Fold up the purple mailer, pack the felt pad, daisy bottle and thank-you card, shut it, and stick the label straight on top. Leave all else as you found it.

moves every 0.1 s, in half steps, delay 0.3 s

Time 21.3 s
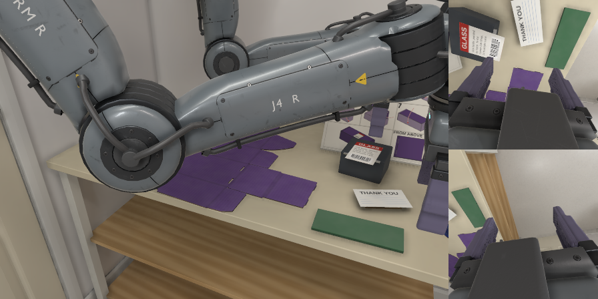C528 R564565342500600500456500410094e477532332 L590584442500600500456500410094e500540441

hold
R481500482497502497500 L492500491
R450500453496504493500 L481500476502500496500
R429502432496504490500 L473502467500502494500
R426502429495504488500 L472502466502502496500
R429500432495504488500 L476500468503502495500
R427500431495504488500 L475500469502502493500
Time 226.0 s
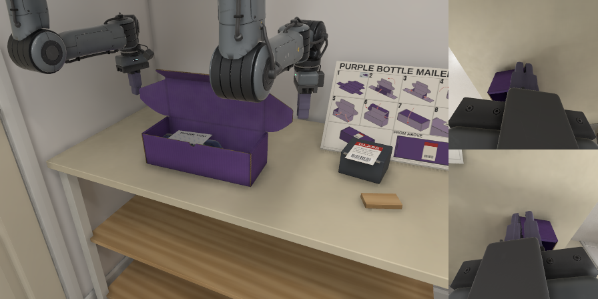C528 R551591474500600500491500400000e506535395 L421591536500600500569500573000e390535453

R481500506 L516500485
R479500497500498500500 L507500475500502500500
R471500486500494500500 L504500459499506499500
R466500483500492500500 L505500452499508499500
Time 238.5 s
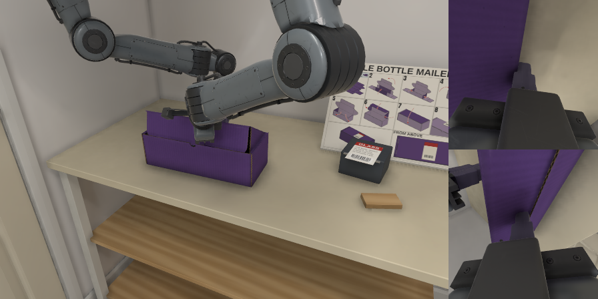C528 R482603472493574567508567426000e531524368 L496614508501600500541499591000e419532468

L493418493503500500500
L471426464507500499500
L452446444510500496500
L442462429513500494500
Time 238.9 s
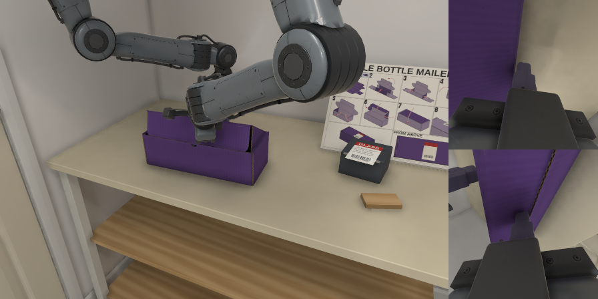C528 R483603472493574566508567426000e531524368 L496604509501600501541499591000e417532467

L440476427517500492500
L447498438517500492500
R499500499 L456520451516500494500
R497498481 L473534467e460490533
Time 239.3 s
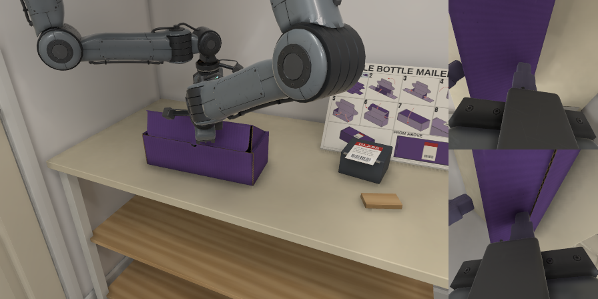C528 R483603472493574566508567426000e531524368 L485594495505599512540487591000e395535465

R496494466 L480548478e484498506
R491496451 L488552487499500501500e498502491
R493498453503500500500 L491550490
R507494469517502504500 L493540495
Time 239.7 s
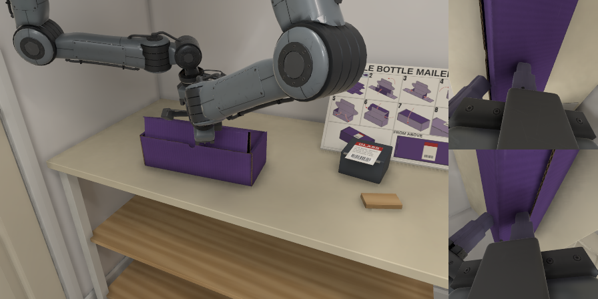C528 R482603468493574566508567426000e531523365 L479600487509598519540479589000e385533471

R527492482529506506500 L496526498
R535492485535506509500 L500494503503500500500
R535490485535506509500 L505460509506500497500
R538488485536506508500 L517434525515500492500
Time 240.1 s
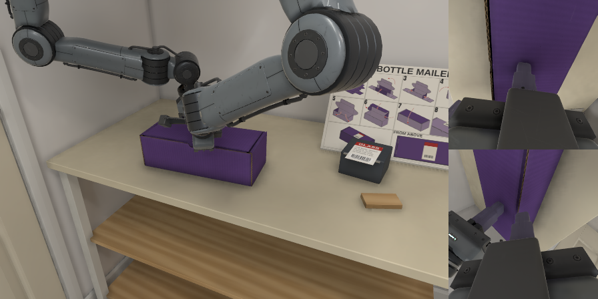C528 R484602460493566575505575434000e533519359 L478608486509598519539479589000e385534470

R538490485536506508500 L524428532522500491500
R537490488536506508500 L516454524514500495500
R538488485536506508500
R536488481536506508500
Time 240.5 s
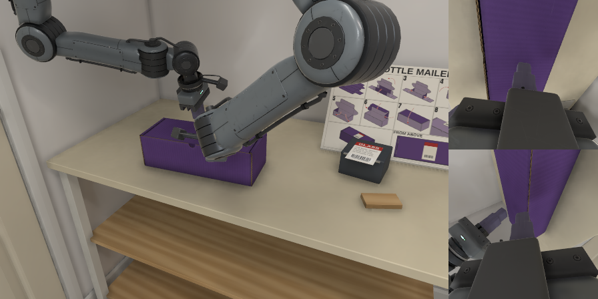C528 R492599457493543590496590457000e535516356 L481596491513595529538468587000e385531482

R541488480536508508536
R563488471534514505500e463512501
R584486459531520502500
R596484452531522502500
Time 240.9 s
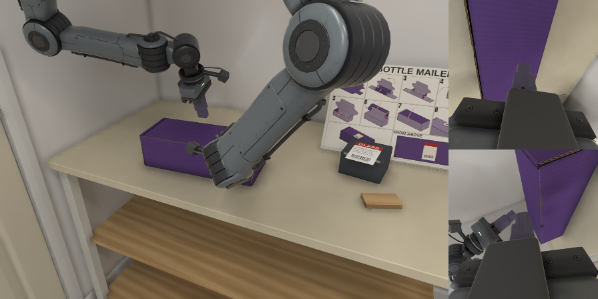C528 R501597453496516599489598484000e530518356 L482594491514594531538466586000e386530484

R589486453528522502500
R554494470517514501500
R519498491
hold
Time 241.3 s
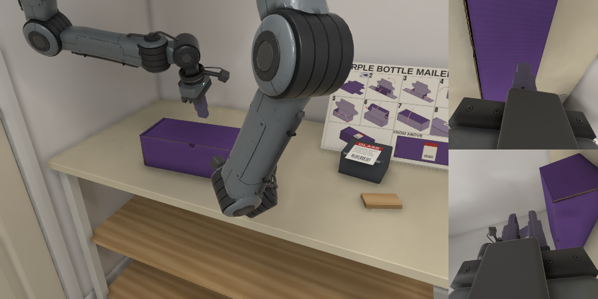C528 R521593443511493599486599509033e518520355 L482594491514594531538466586000e386530484

hold
B500499500
B501492499
R500500500 B502478496
B502463494
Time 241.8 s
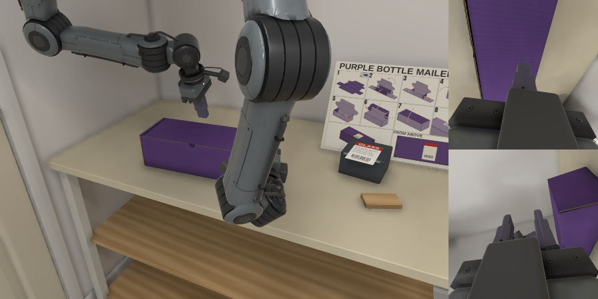C528 R523593442513490599486598511036e516520356 L482594491514594531538466586000e386530484

B503452492
B503446491
B503446491
B503451492
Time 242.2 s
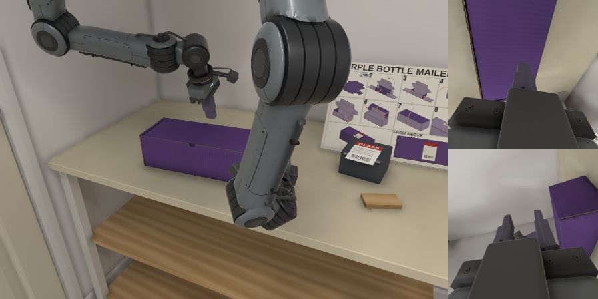C528 R534593437514490598487598512036e529520349 L493594487514594531539466586000e400530479

B503462494
B502475496
hold
hold
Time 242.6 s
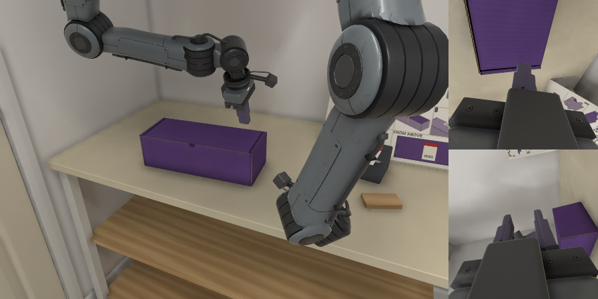C528 R557593425517490598487598512036e547520339 L517594476515594530541466585000e422530472

hold
hold
hold
hold
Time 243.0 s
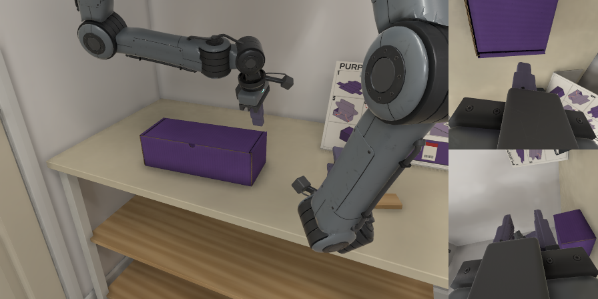C528 R560593424517490598487598512036e549520338 L520594475515594530542466584000e424530472

hold
R529508530498510504500
R558516558497520508500
R566520570495522507500
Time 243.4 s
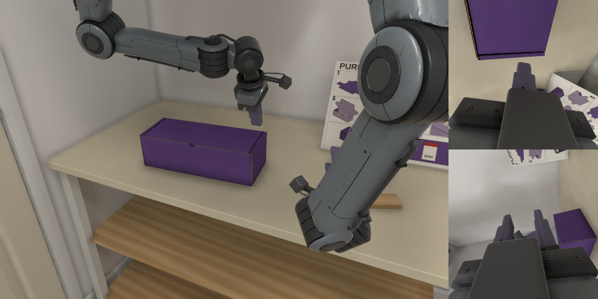C528 R560593424517490598487598512036e549520338 L520594475515594530542466584000e424530472

R563528564491520505500
R558536561483506499500
R552544561476492492500
R553548560474488489500
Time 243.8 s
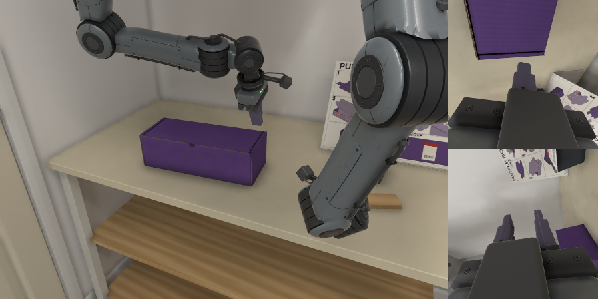C528 R571597436531494595484598511036e549525346 L521594475515594530542466584000e424530472

R545546556475488490500e564506542
R525530534482492495500e544502525
R511510509
hold
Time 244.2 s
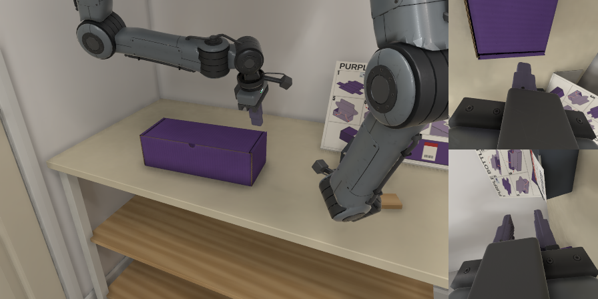C528 R583607450527508596490599494036e561528355 L521594475515594530542466584000e424530472

R499500499500500500500
hold
R501504501500500500494
R505522512
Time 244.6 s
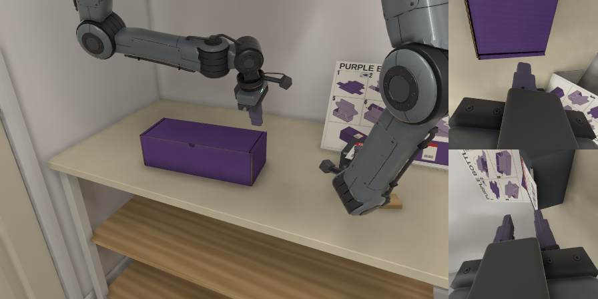C528 R585609452525513596492599488036e563528356 L520594475515594530542466584000e424530472

R513538523
R518534529
R520524528
R520514525
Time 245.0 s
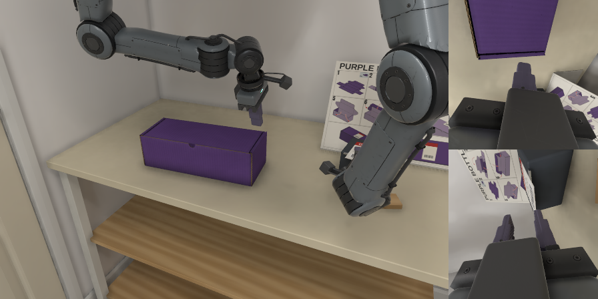C528 R586613454525513596492599488036e561530362 L521594475515594530542466584000e424530472

R519504524
R512500513
hold
R499502499
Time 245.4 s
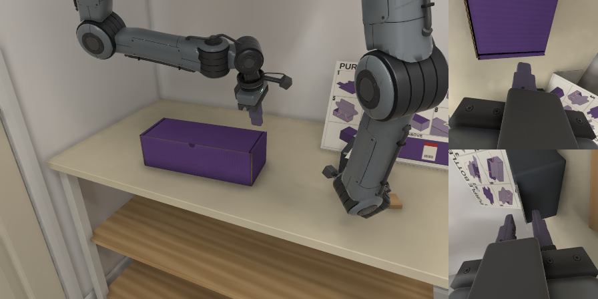C528 R590617460525513596492599489030e560532371 L521594475515594530542466584000e424530472

R497502500500500500470
R500500500
hold
R500500500
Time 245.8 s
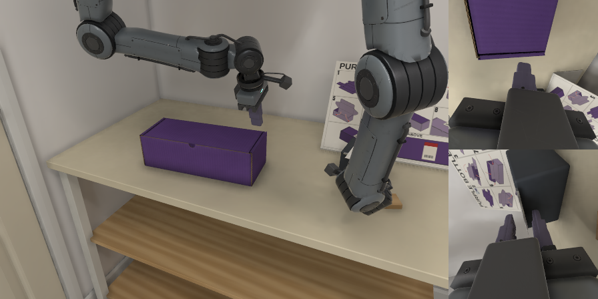C528 R591617461525513596492599488030e560533371 L521594475515594530542466584000e424530472

hold
hold
hold
hold
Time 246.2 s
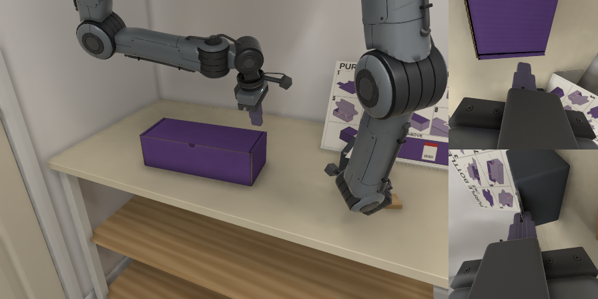C528 R591617461525512596493599489000e560532371 L521594475515594530542466584000e424530472

R492502491
R485498481
R477492472
R483480475
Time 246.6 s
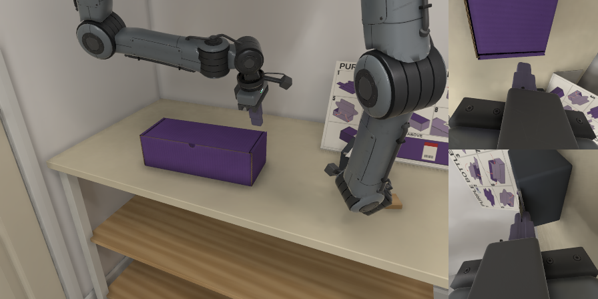C528 R591617461525512596493599490000e560532371 L521594475515594530542466584000e424530472

R484468476
R484458474
R484444476e528468438
R485430481e537460437
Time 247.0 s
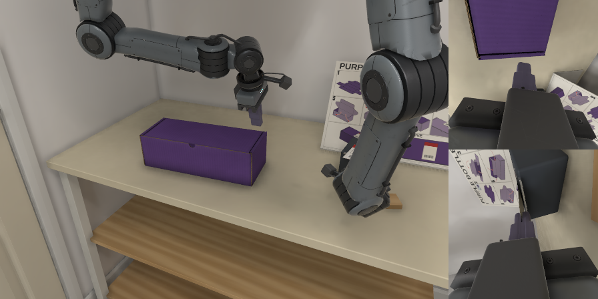C528 R587613456525513596492599488000e561530360 L521594475515594530542466584000e424530472

R489420485e540456437
R492420488e538456447
R496450496
R499484501
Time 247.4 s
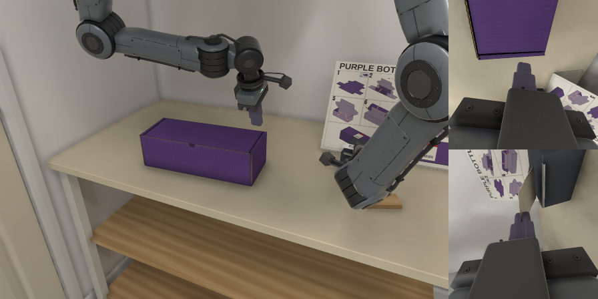C528 R584600451525514596492599488000e569521346 L521594475515594530542466584000e424530472

hold
hold
B500501500
B497508501
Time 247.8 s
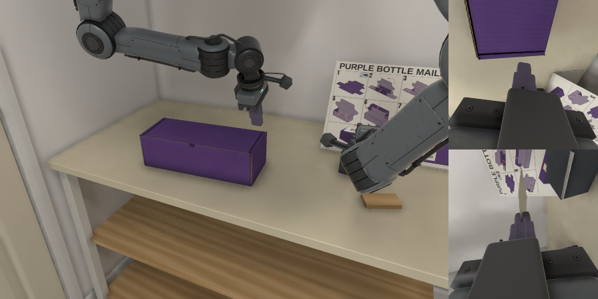C528 R583591450525513596492599488000e572517342 L520594475515594530542466584000e424530472

R500500500 B491521504
B485534507
R492502500 B481544508
B479550509
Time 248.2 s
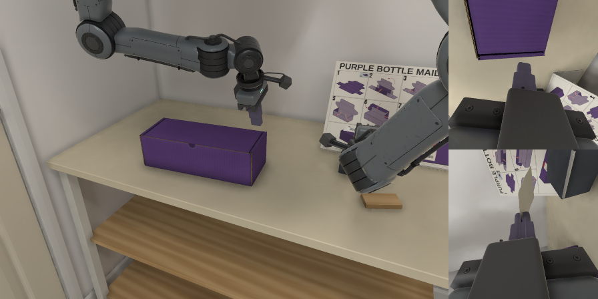C528 R582591451525513596493599489000e568517343 L519594475515594530542466584000e420530472

B479551510
B481548509
B484540507
B488528505
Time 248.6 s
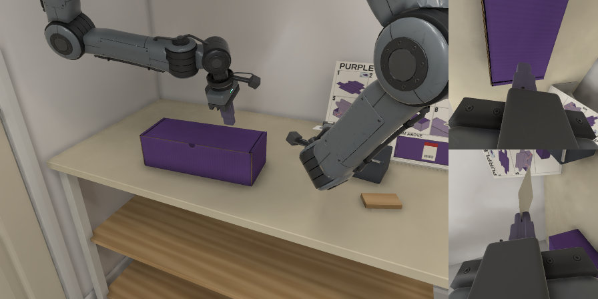C528 R558591455522513597493599488000e547517347 L494594478514594531539466585000e395530472

B494514503
hold
hold
hold
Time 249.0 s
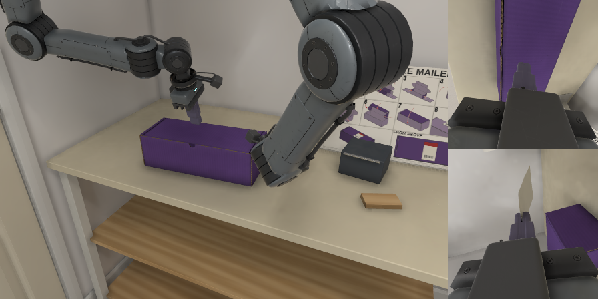C528 R539591458520513597493599488000e533517350 L475594480513594531538466586000e379530472

hold
hold
hold
R461502516501498501500 L506492513494500503500
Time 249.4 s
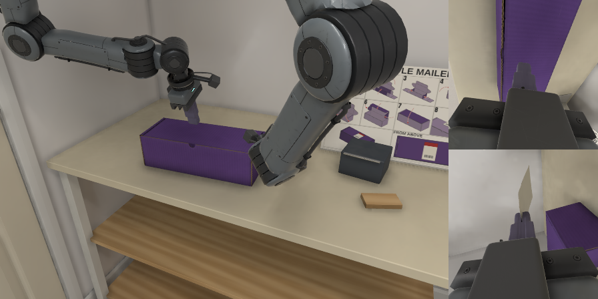C528 R540591459520513597493599488000e534517350 L476594480513594531538466586000e380530472

R420502534504496504500 L513482529488500505500
R403502541505496506500 L511482533485498508500
R407502540503498506500 L512484532487498506500
R409504539503496506500e460526528 L513486529496500501500
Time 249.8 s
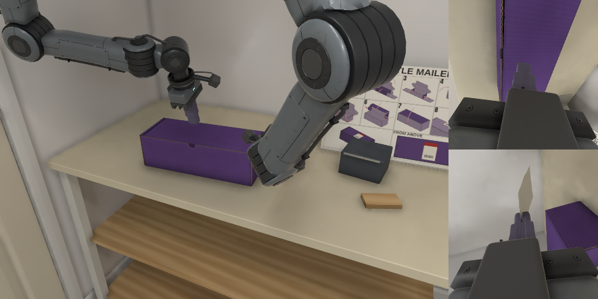C528 R534591461519512597492599489000e530520352 L477592482512595528538469587000e381532466

R409504539504496504500e461526532 L510488529504498499500
R407504540500492500500 L510490529510498496500
R406504539497490497500 L511490525513498494500
R407504537496488496500 L510492523515498492500
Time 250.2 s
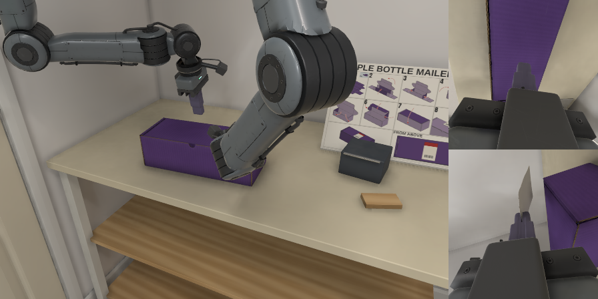C528 R513592470516510598488599492000e520526357 L479589489509597522538476589000e385533462

R404504537496488496500 L509492525515498492500
R409504539497488494500 L510492526514498495500
R413504535497488494500e472514538 L509494525514498495500
R449502521 L505498514
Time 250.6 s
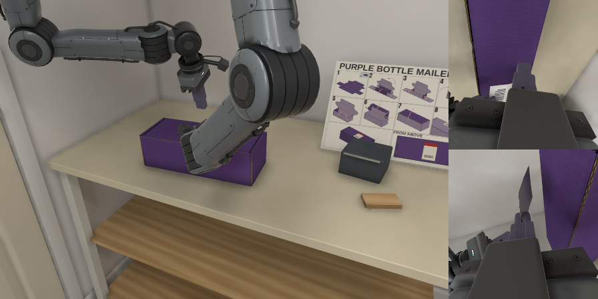C528 R492593478509512599491599489000e512530364 L481587495513594532535466587000e384531471

R484500506
L502500496
hold
hold
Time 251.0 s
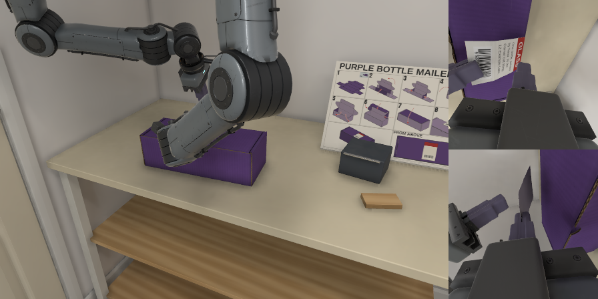C528 R477593484503512599495599488000e507532369 L483586499515591539533458584000e385529477

L500500500
R500512500 L505508506496500501500
R499530499 L510524520487500504500
R499538496 L510534523480500507500
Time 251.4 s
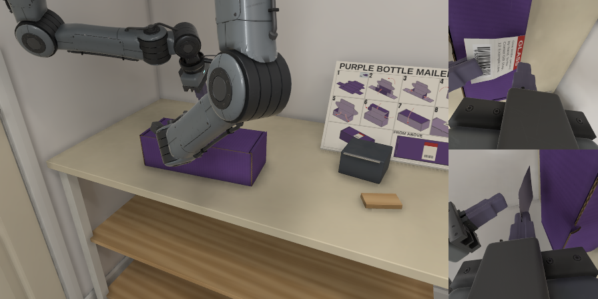C528 R477593484503513599495599487000e508532369 L483586499515591539533458585000e385529477

R499538496 L505540514478500509500
R499532496 L504540510481500509500
R499528496 L502540511481500509500
R499522496 L504544507484500506500
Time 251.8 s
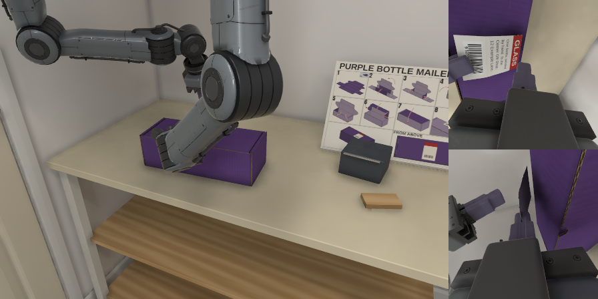C528 R477600483503513599495599488000e503533373 L484592503511595529534469589000e392533464

L501552501
L500550500
L500536500500500500500
R500500500499500499510 L500520500
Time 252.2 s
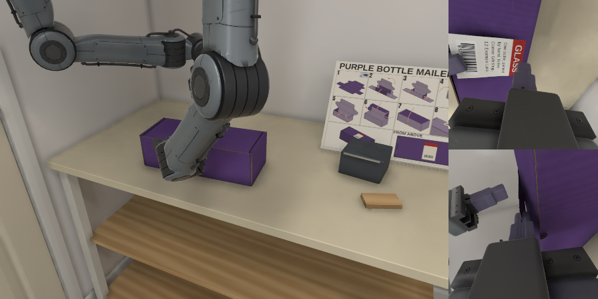C528 R476605483503512599495599488000e500534375 L485602504506599516536483592000e400534459

R500500500499500499509 Le495498507
hold
hold
hold
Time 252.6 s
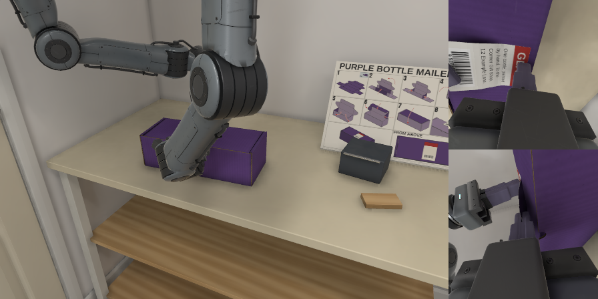C528 R476605483503513599495599487000e500534375 L485608504506599516536483592000e401533459

hold
R495500488
R487500471
R481500452
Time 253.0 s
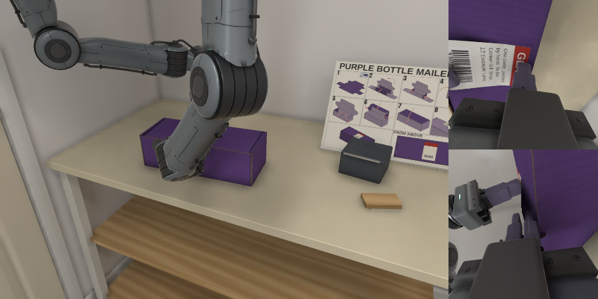C528 R476605483503513599495599487008e500534375 L485608504506599516536483592000e401533460

R483500451
R486510464
R490530480
R495540494
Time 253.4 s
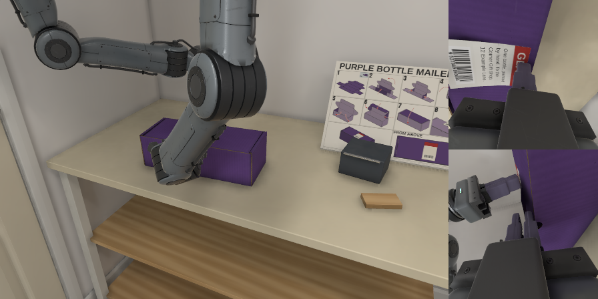C528 R474605476503513599495599487008e499532370 L485608505506599516536483592000e401533460

R504540507
R507530510 L495508488
L487508471
R500504500499500501500 L480510454
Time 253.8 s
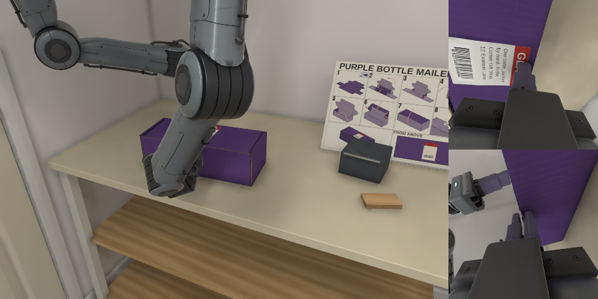C528 R472612472503513599495599487008e493533375 L485608505506599516536483592000e401533460

L478510445
L478510445
L478510445
L476510446
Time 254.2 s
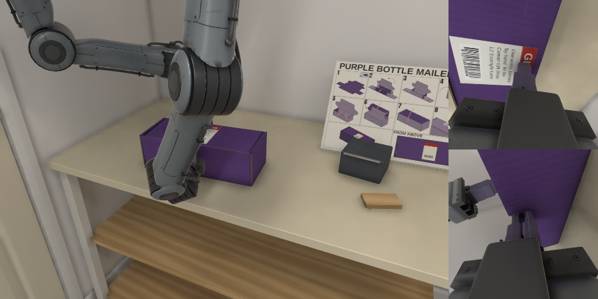C528 R472614473503513599495599487008e492533377 L483608499507598517535482592000e396534457

L478510445
L478510445
L476510443
L480510454
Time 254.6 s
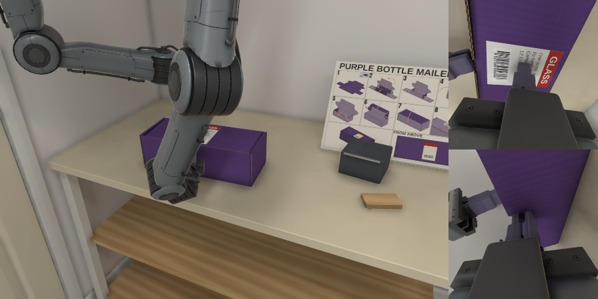C528 R473614473503513599495599487008e492533377 L479609489507598517535482592000e390535455

hold
hold
hold
R512490468500500500540 L489470494499502501540
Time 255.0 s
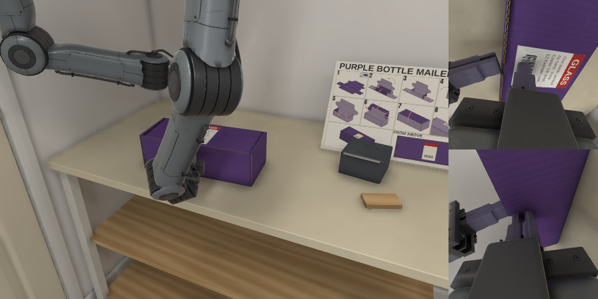C528 R473614473503513599495599487008e492533377 L476609481507598517535482592000e386535454

R525478435500500500540e545490436 L479434500499502501540
R541472423499498501540e561484424 L464430516501500499540
R557466438500500500540e564478427 L446442532504500499540
R561466442501500499540e560474435 L434448540507500499540
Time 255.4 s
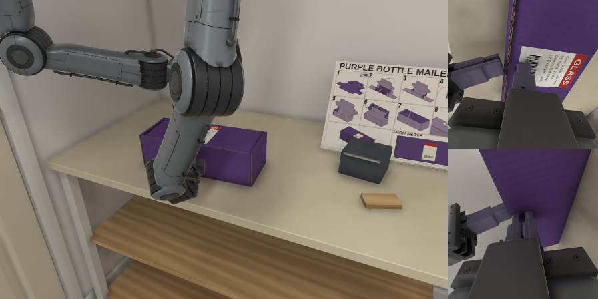C528 R474613468503513599495599487008e497532370 L474604481507598517536482592000e382534454

R560466441501500499527e557470441 L431452540507500499535
R560466441e555466445 L431452540506500497500
R557468446 L437456538506500497500
R536482468 L462474523504500499500
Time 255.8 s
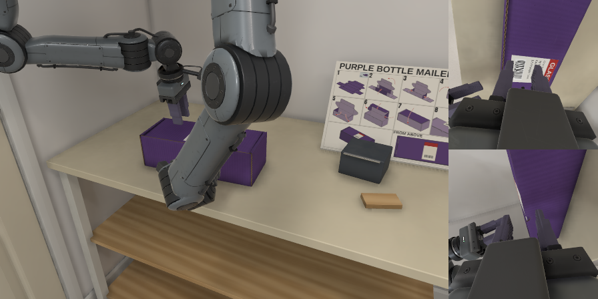C528 R487605454502513599495599487054e511526355 L462591488508598521536478591046e368532455

R510494491501500501500
hold
hold
L500500500
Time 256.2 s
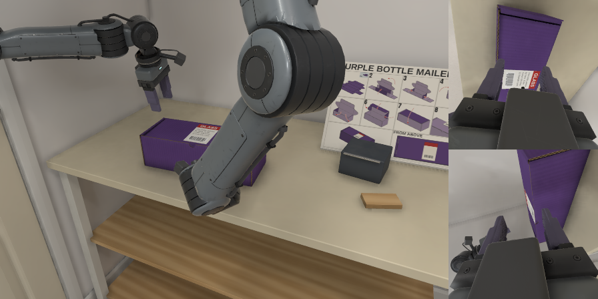C528 R497600445503513599495599487059e518522348 L451584494510597524535474590060e360529451

hold
hold
hold
hold
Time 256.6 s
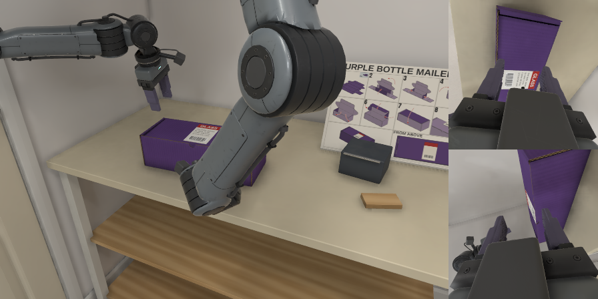C528 R496600445502513599495599487059e518522348 L451584494509597524535474590060e360529451

hold
hold
hold
hold
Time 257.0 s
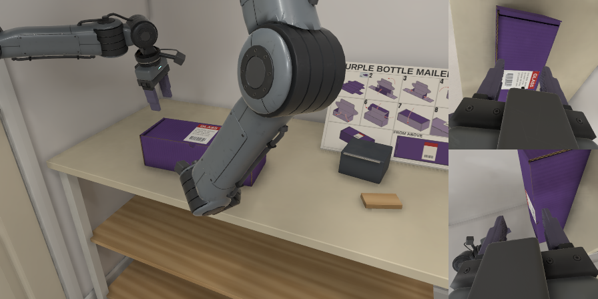C528 R496600445503513599495599487059e518522348 L451584494509597524535474590060e360529451

hold
hold
hold
hold
